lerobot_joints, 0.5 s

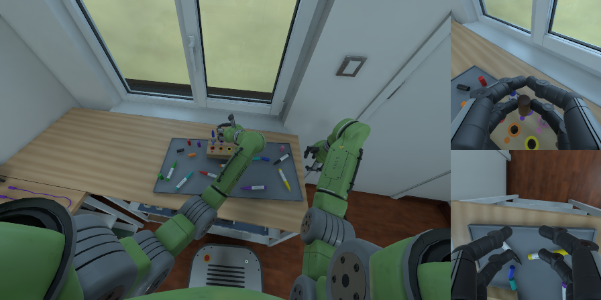R joints 23 -15 82 47 138 130 -68, 520 -361 133, 21 0 -98, -98 0 -21, 34, tips 18 -25 146, 18 25 147, -18 25 147, -18 -25 147. L joints -35 7 43 61 93 100 -59, 650 55 185, 72 50 -48, 57 -82 -1, 0, tips 18 7 146, 18 -7 146, -18 -17 146, -18 13 147. Torso joints 634. Base. Camera 107 4 732, 60 4 -80, 7 -100 0
{"right_j1.pos": 22.8, "right_j2.pos": -14.9, "right_j3.pos": 82.4, "right_j4.pos": 47.0, "right_j5.pos": 137.9, "right_j6.pos": 130.0, "right_j7.pos": -68.1, "right_grip.pos": 27, "right_thumb_x.pos": 18.4, "right_thumb_y.pos": -25.2, "right_thumb_z.pos": 146.4, "right_index_x.pos": 18.4, "right_index_y.pos": 25.2, "right_index_z.pos": 146.8, "right_middle_x.pos": -18.4, "right_middle_y.pos": 25.3, "right_middle_z.pos": 146.8, "right_ring_x.pos": -18.4, "right_ring_y.pos": -25.3, "right_ring_z.pos": 146.8, "left_j1.pos": -34.6, "left_j2.pos": 6.9, "left_j3.pos": 43.2, "left_j4.pos": 60.6, "left_j5.pos": 93.3, "left_j6.pos": 100.1, "left_j7.pos": -59.3, "left_grip.pos": 0, "left_thumb_x.pos": 18.4, "left_thumb_y.pos": 6.5, "left_thumb_z.pos": 145.8, "left_index_x.pos": 18.4, "left_index_y.pos": -6.6, "left_index_z.pos": 145.9, "left_middle_x.pos": -18.4, "left_middle_y.pos": -17.3, "left_middle_z.pos": 146.5, "left_ring_x.pos": -18.4, "left_ring_y.pos": 12.7, "left_ring_z.pos": 146.6, "t1.pos": 633.7, "forward.pos": 0.0, "left.pos": 0.0, "turn_left.pos": 0.0}

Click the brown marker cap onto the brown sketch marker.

{"right_j1.pos": 22.8, "right_j2.pos": -14.9, "right_j3.pos": 82.5, "right_j4.pos": 47.0, "right_j5.pos": 137.9, "right_j6.pos": 130.0, "right_j7.pos": -68.1, "right_grip.pos": 28, "right_thumb_x.pos": 18.4, "right_thumb_y.pos": -25.7, "right_thumb_z.pos": 146.5, "right_index_x.pos": 18.4, "right_index_y.pos": 25.6, "right_index_z.pos": 146.9, "right_middle_x.pos": -18.4, "right_middle_y.pos": 25.6, "right_middle_z.pos": 146.9, "right_ring_x.pos": -18.4, "right_ring_y.pos": -25.6, "right_ring_z.pos": 146.9, "left_j1.pos": -37.8, "left_j2.pos": 15.9, "left_j3.pos": 40.1, "left_j4.pos": 54.9, "left_j5.pos": 100.3, "left_j6.pos": 92.6, "left_j7.pos": -60.4, "left_grip.pos": 0, "left_thumb_x.pos": 18.4, "left_thumb_y.pos": 4.3, "left_thumb_z.pos": 144.7, "left_index_x.pos": 18.4, "left_index_y.pos": -3.4, "left_index_z.pos": 144.5, "left_middle_x.pos": -18.4, "left_middle_y.pos": -11.9, "left_middle_z.pos": 144.7, "left_ring_x.pos": -18.4, "left_ring_y.pos": 7.4, "left_ring_z.pos": 144.6, "t1.pos": 633.7, "forward.pos": -0.1, "left.pos": 0.0, "turn_left.pos": 0.0}
